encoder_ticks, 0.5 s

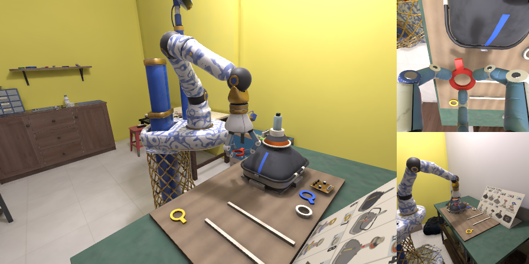R joints -75 -43 -117 104 -44 61 39, 283 -393 143, -1 -1 -100, 44 -90 0, 39, tips 0 -29 133, 24 13 131, -23 13 132. Torso joints 492. Base. Camera 293 -995 435, -22 92 -32, 97 22 -6
1195,1561,713,3235,1545,2745,2491,39,0,-29,133,24,13,131,-23,13,132,492,0,0,2048

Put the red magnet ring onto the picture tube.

1133,1651,794,3131,1661,2895,2558,25,0,-22,129,13,8,125,-12,7,126,492,0,0,2048
